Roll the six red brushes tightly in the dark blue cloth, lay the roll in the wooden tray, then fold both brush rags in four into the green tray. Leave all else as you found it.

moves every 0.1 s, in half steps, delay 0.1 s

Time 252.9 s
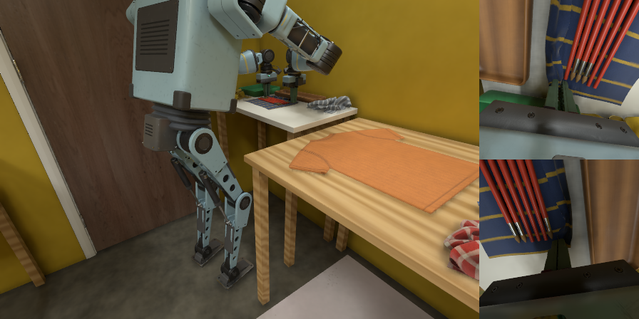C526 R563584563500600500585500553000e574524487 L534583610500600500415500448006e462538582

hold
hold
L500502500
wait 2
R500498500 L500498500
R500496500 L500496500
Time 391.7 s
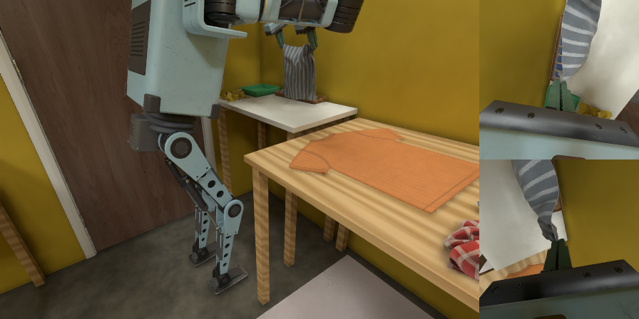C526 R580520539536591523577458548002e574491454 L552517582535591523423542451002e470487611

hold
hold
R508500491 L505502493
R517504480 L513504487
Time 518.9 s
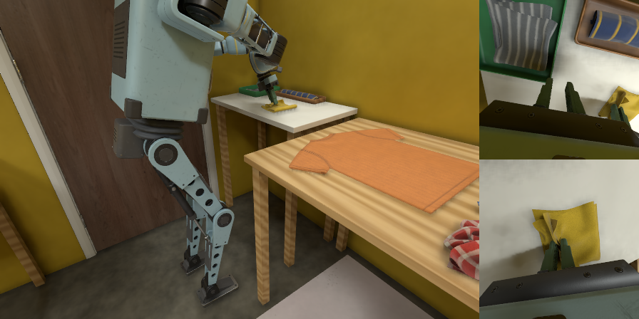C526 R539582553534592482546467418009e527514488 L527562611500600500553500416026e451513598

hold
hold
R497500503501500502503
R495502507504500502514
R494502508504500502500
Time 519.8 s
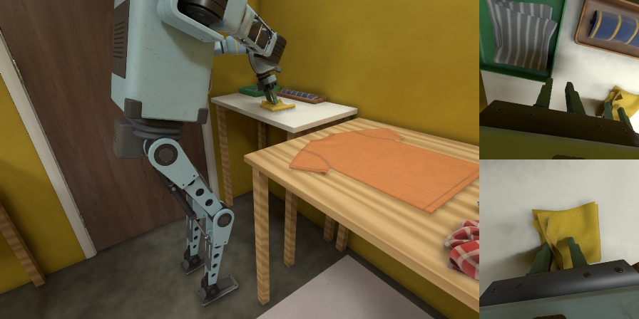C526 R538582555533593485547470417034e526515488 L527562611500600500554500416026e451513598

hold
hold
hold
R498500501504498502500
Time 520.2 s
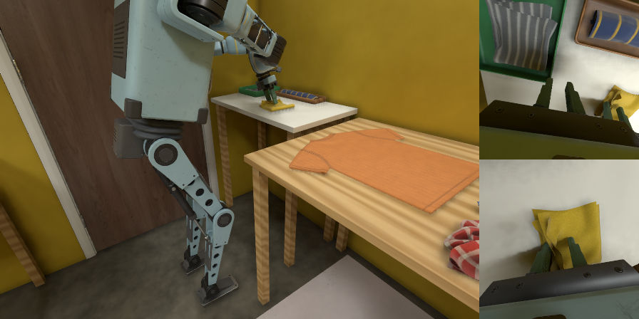C526 R538582555531594486547472416034e526515488 L527562611500600500553500416026e451513598

R497494505510498502500
R490494513515500506500e518498487
R484498521516500507500
R481500524516500507500
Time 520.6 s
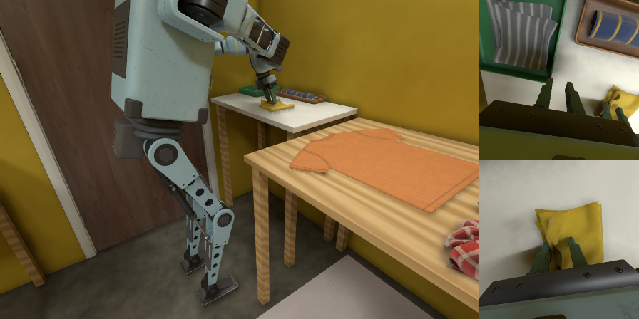C526 R536582558528596495548481415034e529515486 L527562611500600500554500416026e451513598

R478504524516500507500
R481502524515500506500
R481502521512500505500
R484502518509498505500
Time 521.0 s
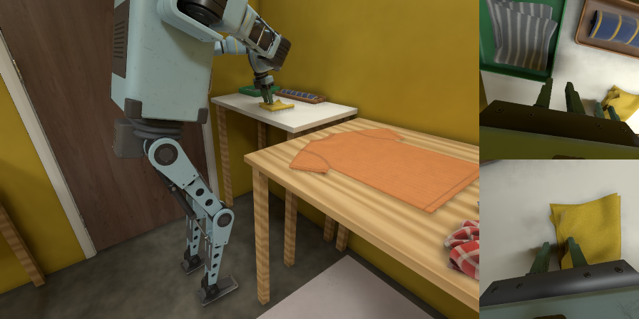C526 R532582563524597506549493413034e529517485 L527562611500600500553500416026e451513598

R489502515507498502500
R494500508504500502500
hold
hold
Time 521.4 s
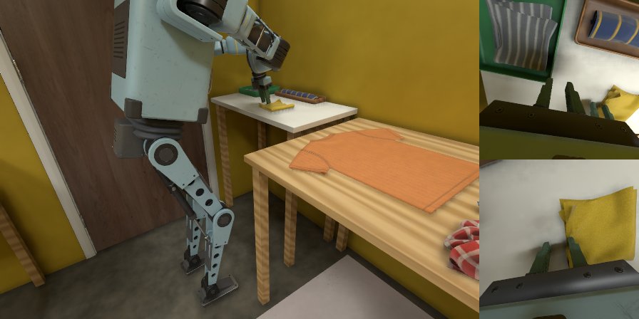C526 R529582565522597510550498413034e528517485 L527562611500600500553500416026e451513598

hold
R500482497
R500460494
R506438482498500501500
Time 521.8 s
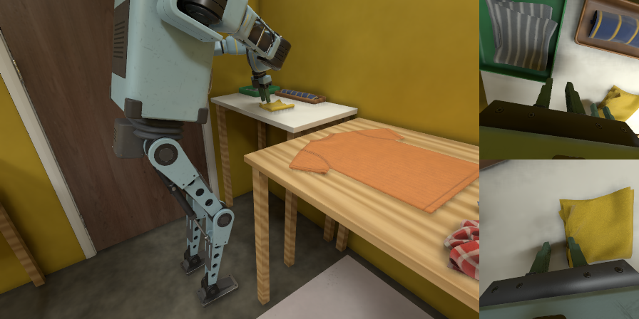C526 R529579565522597510550498413034e529517484 L527562611500600500553500416026e451513598

R511432467498500504500e546476474
R522440448498500504500e558482457
R529454432498498504500e560494441
R531464425500498506500e558498433
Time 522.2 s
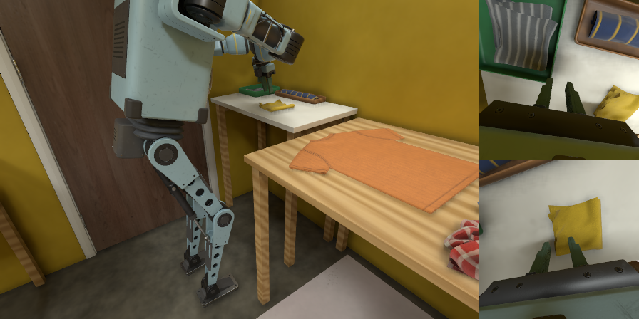C526 R533566556520598509550498413034e539513478 L527562611500600500553500416026e451513598

R532466423500498506500
R532468423498498504500
R533472421497500505500
R534478419498500504500
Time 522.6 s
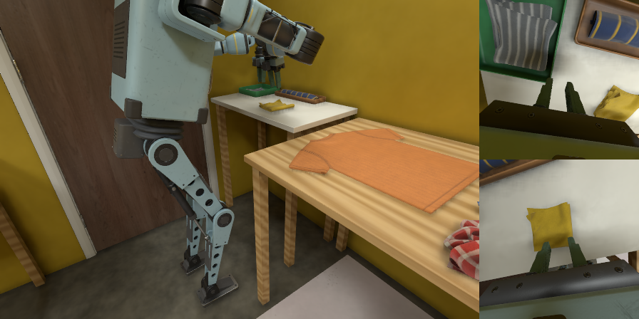C526 R540558537515598509551500414034e553512459 L527562611500600500553500416026e451513598

R536486418500498503503
R537494417498498501500e530494417
R537496417497498503500e526490418
R537496417e519492416
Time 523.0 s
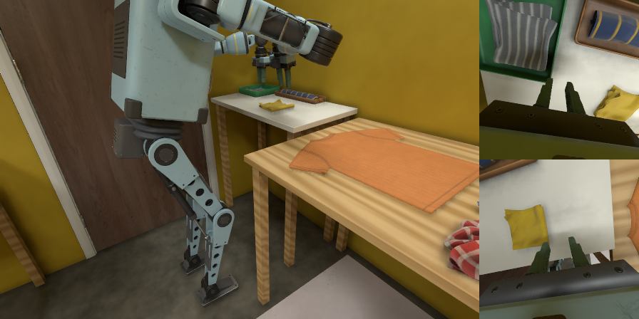C526 R548555519514599509552501415037e559511440 L527562611500600500553500416026e451513598

R536496418e515492415
R536498418498498501500e510488416
R536498418497498503503
R537496419
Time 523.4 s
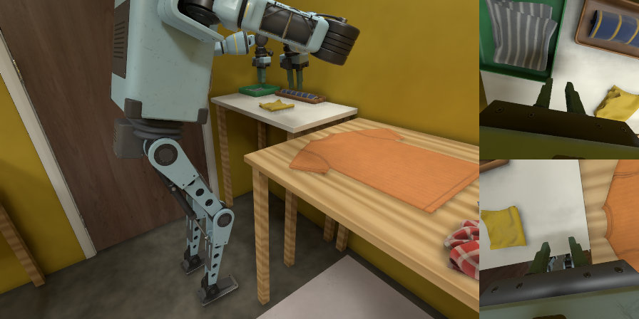C526 R555555503513599509553501415039e561510426 L527562611500600500553500416026e451513598

R535496421498498501500
R528498434
R521498454
R512498477
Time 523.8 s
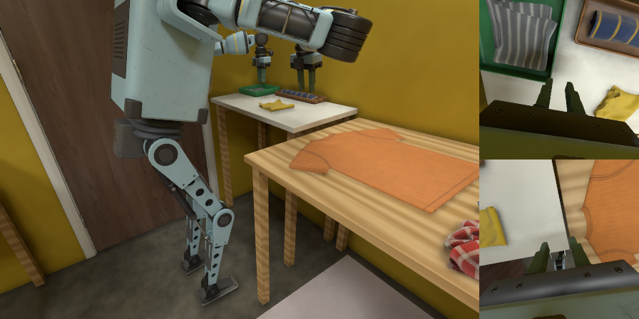C526 R562554487512599508554500416040e560507408 L527562611500600500553500416026e451513598

R503500495
hold
hold
L506500482
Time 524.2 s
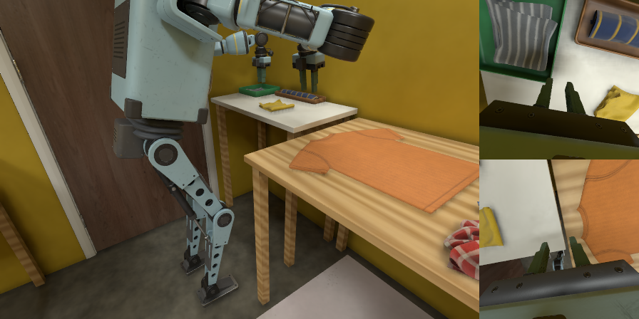C526 R563554486512599508554500416040e560506405 L527562611500600500554500416026e451513598

L512500461
L520500439500502500500e514504488
L525500427500504500500e521504485
L527498420500504500500
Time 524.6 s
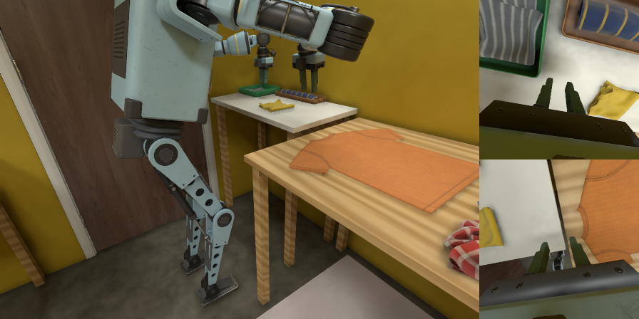C526 R563554486512599508554500416040e560506405 L530562601500600500553500415026e452514596

L527502417500504500500
L527500417500504500500
L526502416500504500500
L523508418500504500500
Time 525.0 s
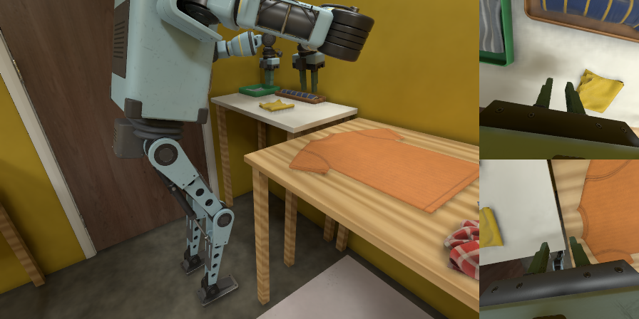C526 R563554486512599508554500416040e560506405 L536562583500600500550500413026e458517591

L521514420501504502500
L520518421501504502500
L518520419501504502500
L517520418501504502500
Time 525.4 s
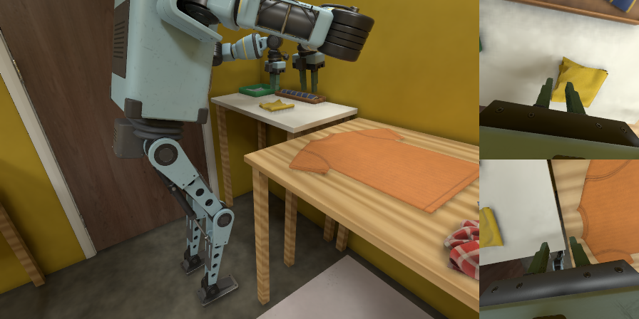C526 R563554486512599508554500416040e560506405 L540565565499600501547501412026e465520583

L517520418501504502500e529508460
L517522421503504500500e529506460
L517520423502504499500
L514516436500504500500
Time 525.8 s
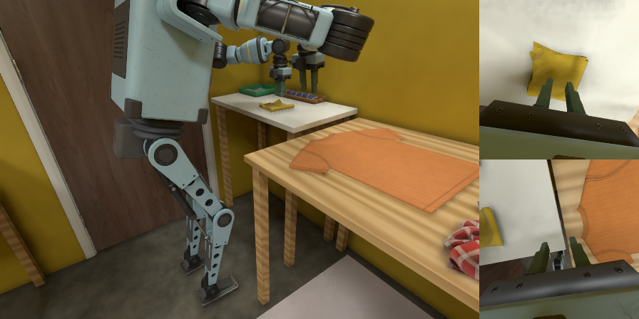C526 R563554486512599508554500416040e560506405 L544570547499600503545503411026e472522574

L510512455
L505506478
hold
hold
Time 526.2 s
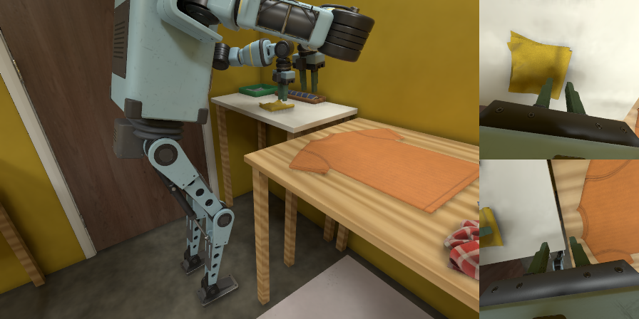C526 R563554486512599508554500416040e560506405 L546572539499600503544503410026e475523567

L500506497
L500516494500502500503
L501524492
L502530490
L502534493
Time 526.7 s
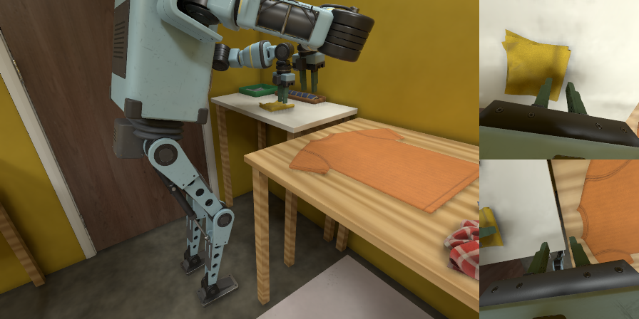C526 R563554486512599508554500416040e560506405 L546576538499600503543503410029e475525565

L500534497
L500528500
L501520502
hold
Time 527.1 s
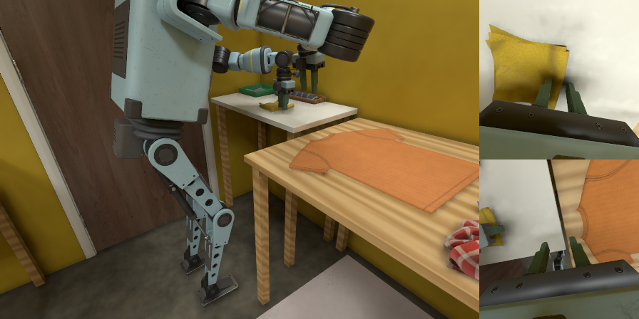C526 R563554486512599508554500416040e560506405 L546583537499600503543503410029e475527563

hold
L498506501
R500500500
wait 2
L500508500
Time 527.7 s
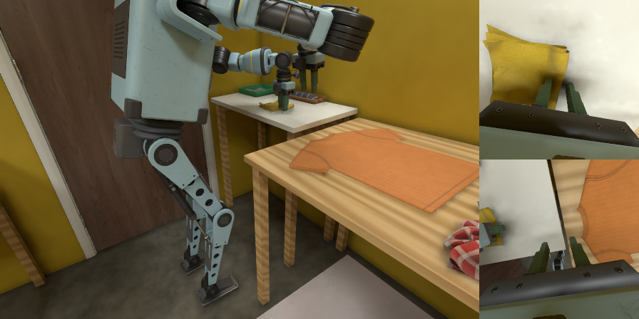C526 R562554485512599508554500416040e560506405 L546583537499600503543503410029e475527563

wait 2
L498508501500500500496
L498508504500500500492
hold
L498508501498500501496
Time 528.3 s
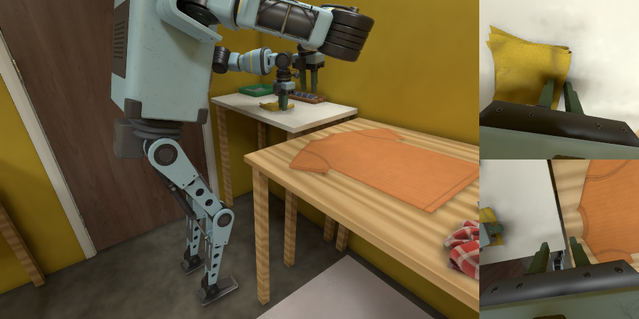C526 R562554486512599508554500416040e560506405 L546583537499600504543504410021e475527563

L498508504
L497508503499500498494
L497508503
L497508503498500501494
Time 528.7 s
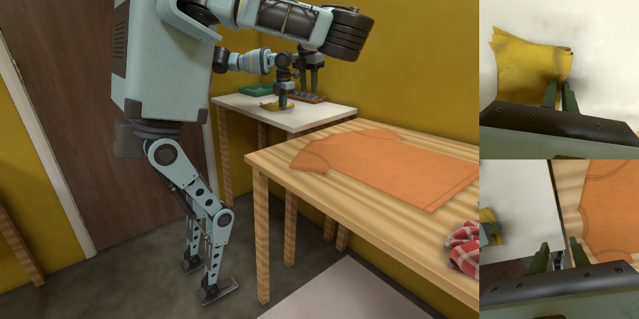C526 R562554486512599508554500416040e560506405 L546583538499600504543504410012e474527564

L495508507498500501494
L495510509
L495510509
hold
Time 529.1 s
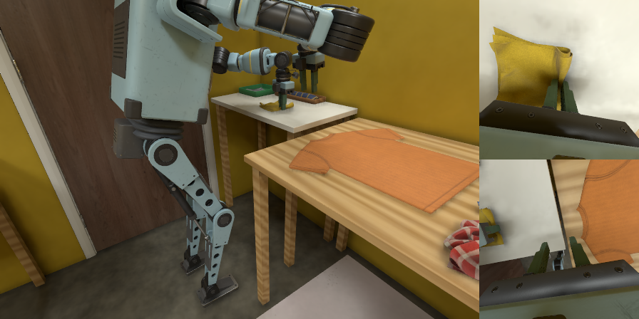C526 R563554485512599508554500416040e560506405 L546583539499600503543503410009e474527565

hold
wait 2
L495494507
L495476509498498501500
L495454512496498498500
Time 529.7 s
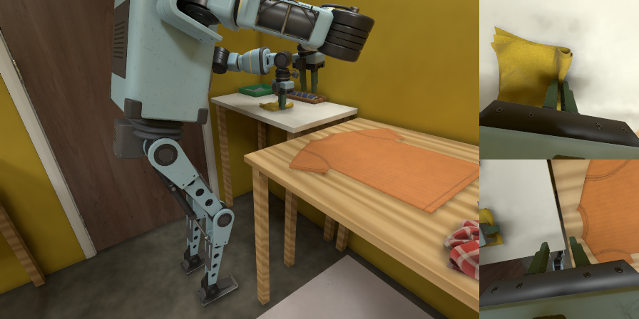C526 R563554485512599508554500416040e560506405 L545582539499600503543503410008e474527565

L494438515495500497500e494478531
L494432521
L492434525500498500500
L489438530502498499500
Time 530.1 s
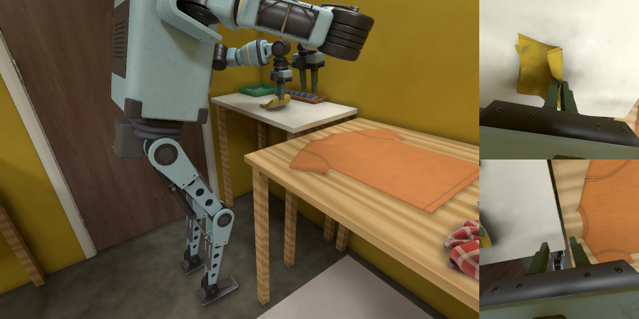C526 R563553486512599508554500416040e560506405 L544570543501600500543500410008e472523571

L489438533502498499500
L490440537502498499500e495462541
L489444543e493446550
L490450547500496500500e489446549
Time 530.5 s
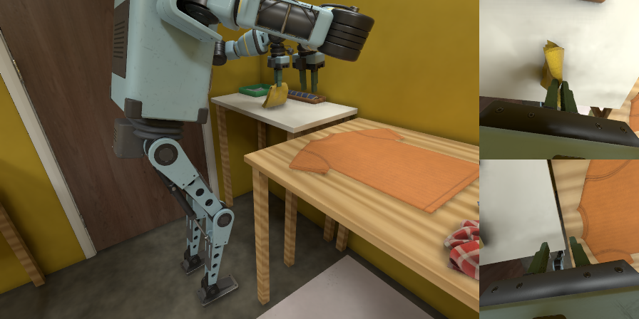C526 R563554486512599508554500416040e560506405 L542556550502600501545500411008e471517579

L493452550e486448543
L491454555500496500500e484450540
L492456556e483460533
L492464559502498499500
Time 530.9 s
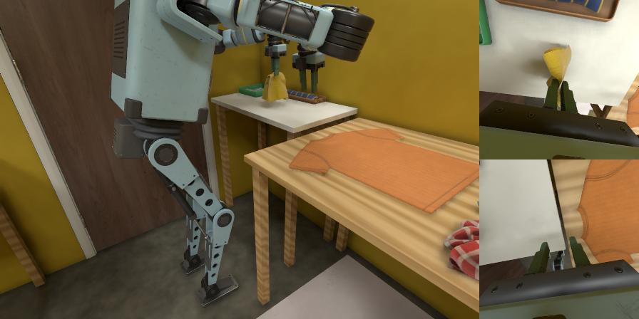C526 R563554486512599508554500416040e560506405 L540545561502600502547500412008e468506589

L494474565503496500500
L495482569504496502500
L495490572505496503500
L496492574507496502500
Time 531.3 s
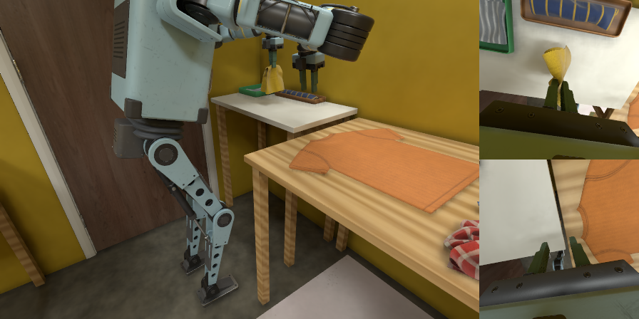C526 R563554486512599508554500416040e560506405 L538539575502600503549502413008e465501594

L496492574506496500500
L497494571506496500500
L497492571507496502500
L495492572505496503500
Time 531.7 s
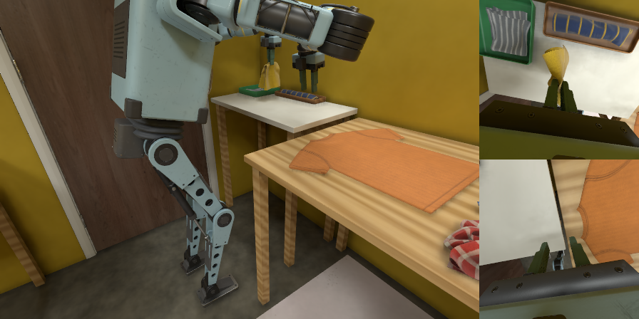C526 R563554486512599508554500416040e560506405 L538537591501600508551506414008e462498596

L492494572504498502500
L489498571506498500500
L484500571507498502500e487484513
L478504570
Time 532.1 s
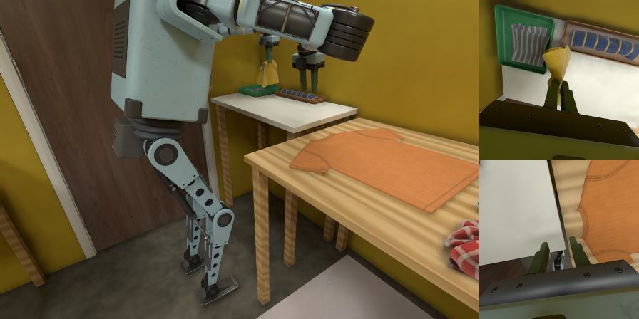C526 R563554486512599508554500416040e560506405 L536536607499599511553510416008e461495598

L474508566504500502500
L474508566507500502500
L473508567
L473506567504500502500
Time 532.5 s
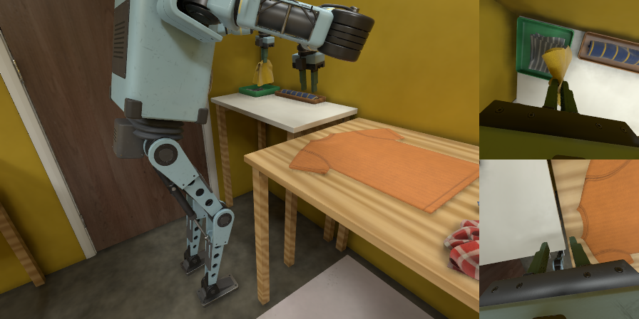C526 R563554486512599508554500416040e560506405 L531537622497599515553515417008e457493601

L471506568505500503500
L472508566507500502500
L472508566506500500500
L473508567504500502500
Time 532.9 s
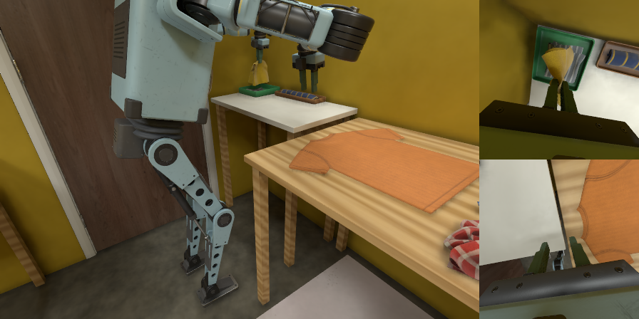C526 R563554486512599508554500416040e560506405 L525539637495598519553518417008e454492603

L475506563504500502500
L480506551504500502500
L486504536504500502500
L493502519
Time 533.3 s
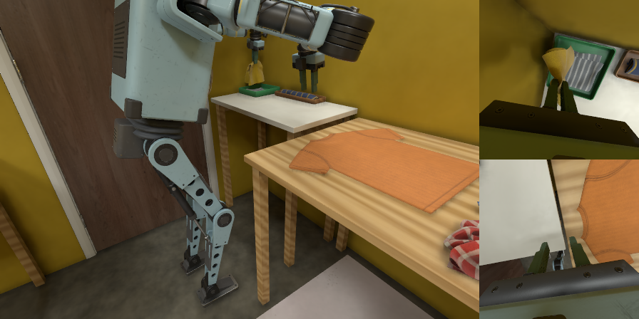C526 R563554486512599508554500416040e560506405 L519540651494597521553521418008e454491603

hold
hold
hold
hold
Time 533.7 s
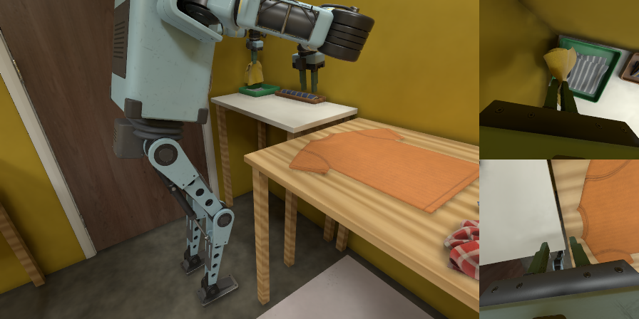C526 R563554486512599508554500416040e560506405 L518540653494597523553522418008e454491603

hold
hold
hold
hold
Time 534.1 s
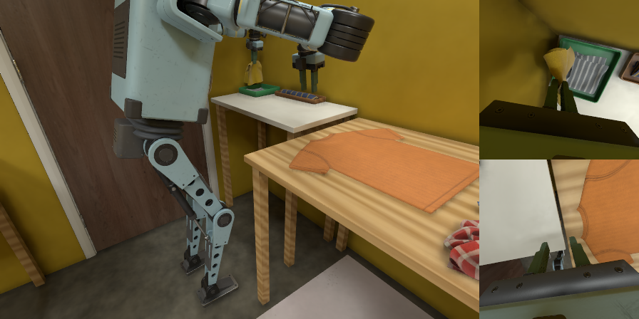C526 R563554486512599508554500416040e560506405 L518540653494597523553523418008e454491603

hold
hold
hold
hold
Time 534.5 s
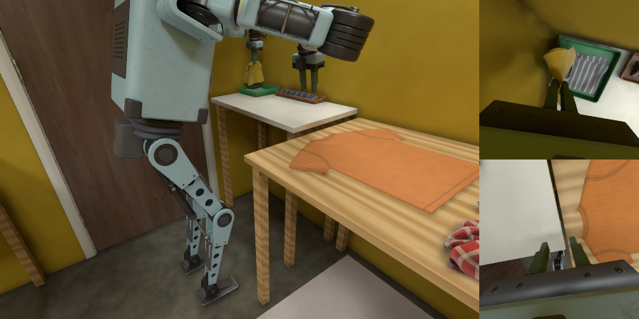C526 R563554486512599508554500416040e560506405 L518540653494597523553523418008e454491603

hold
hold
L498502507507502502500
L493506514515502506500e491496505
L485512520525502508500e484502509
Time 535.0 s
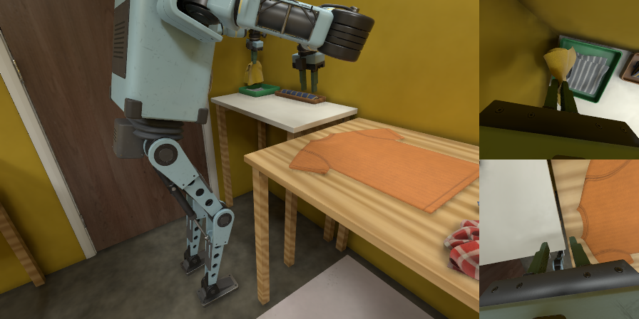C526 R563554486512599508554500416040e560506405 L518540653493597525552524418008e454491603

L485514523528502508500e481512508
L489526517521502506500e487518503
L494536508511502504500
L500534500506502500500
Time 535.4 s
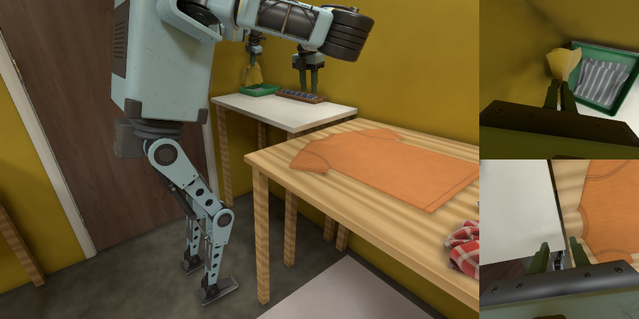C526 R562554485512599508554500416040e560506405 L515545658489590541549541423008e450493605

L505536493503500500500
L505528491
L505520491
L503510495
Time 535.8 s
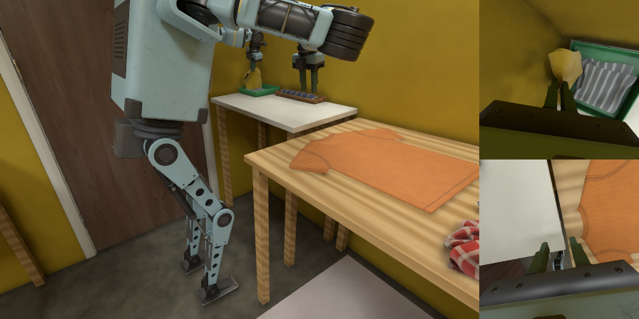C526 R563554486512599508554500416040e560506405 L516552657488589544549544424008e451497604

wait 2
L500500500
hold
L502500499
L505500491
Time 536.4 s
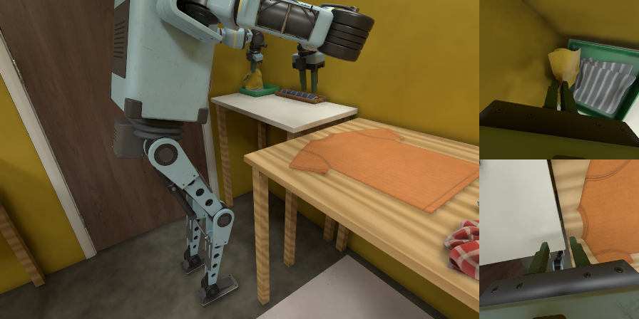C526 R563554486512599508554500416040e560506405 L516553656488589544549544424008e451497603

L511502483
L518504475499500498500
L521506466
L523510465497500500500
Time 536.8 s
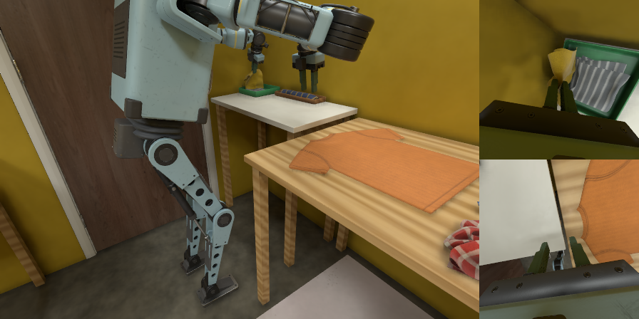C526 R563554486512599508554500416040e560506405 L518553653489589543549543424008e452498603

L521514466
L518518469497500500500
L520524470497500500500
L518526472496498501500
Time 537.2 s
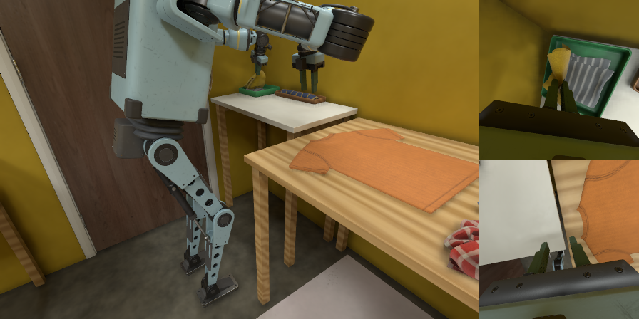C526 R563554486512599508554500416040e560506405 L523556645489590542549542423008e455500600

L517528473494500500500
L516530476496500498500
L513530478496500498500
L510524484
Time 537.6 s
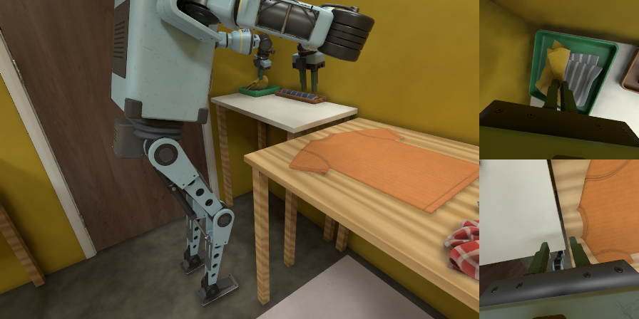C526 R563554486512599508554500416040e560506405 L527563639489591539549539422008e459503597

L507516489497498500500
L505508493
hold
hold
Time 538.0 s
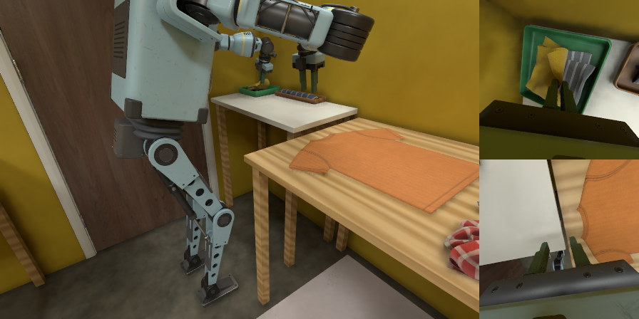C526 R563554486512599508554500416040e560506405 L529566637489592537550537422008e461505595

L500506497
L503514495496500498500
L505524491493500498500
L505530488493500498500
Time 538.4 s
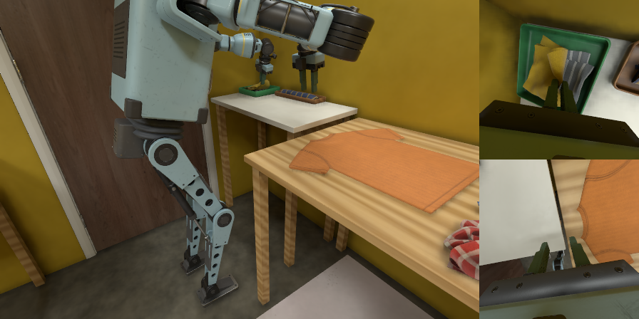C526 R563554486512599508554500416040e560506405 L529569636490593535551535421008e462506594

L506534485490500498500
L504532489490498498500
L504526492493498498500
L502520496495500497500
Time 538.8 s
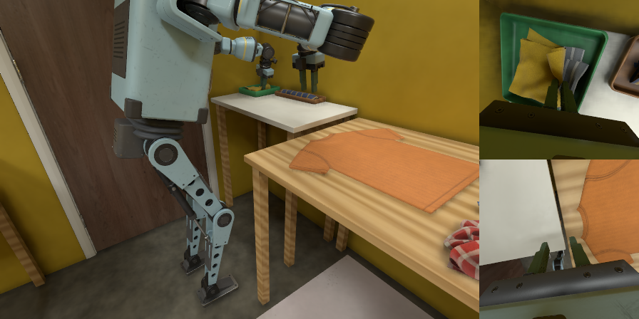C526 R563554486512599508554500416040e560506405 L530576633490595529552530420008e464508591

L502510499496500498500
hold
L502498499
hold
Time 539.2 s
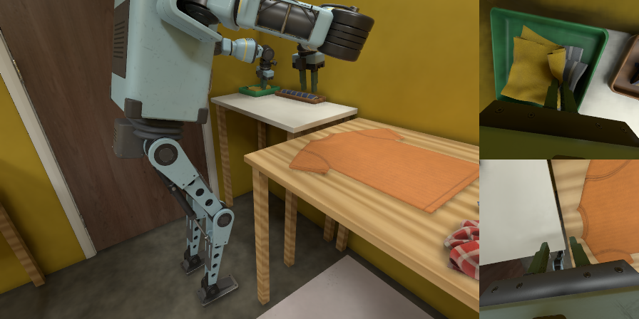C526 R563554486512599508554500416040e560506405 L530577633491596527552527419008e465509590

hold
L500500500500500500514
hold
L500500500
hold
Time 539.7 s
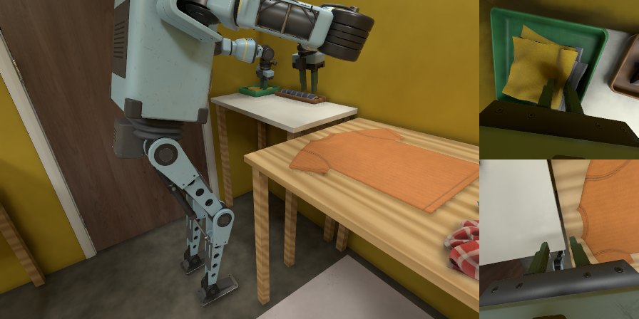C526 R563554486512599508554500416040e560506405 L530577633491596527552527419022e465509590

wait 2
L500484497e495488509
L502464493e489480517
L503444485499500498500
L502432475496500498500
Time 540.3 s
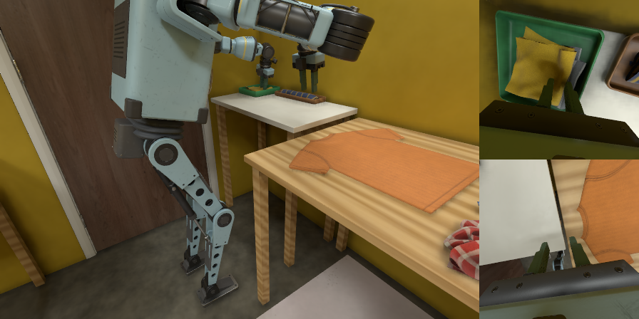C526 R563554486512599508554500416040e560506405 L531573632492596527552527419022e463506592

L500428466495500497500
L500434456495500494500
L498444444496500495500
L497450437495500497500
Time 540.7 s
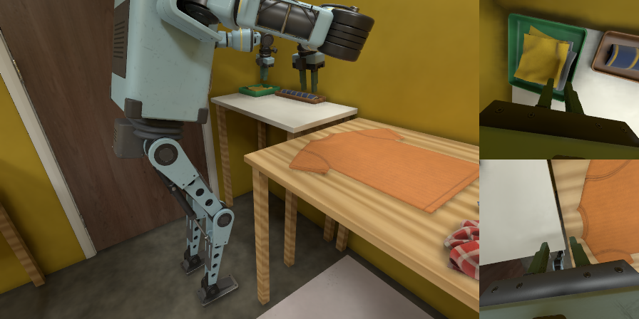C526 R563554486512599508554500416040e560506405 L531559625495597524553523418022e457502598

L493466430494500500500
L491480424496500501500e494500505
L491488421496500501500e497502503
L493488420496500501500
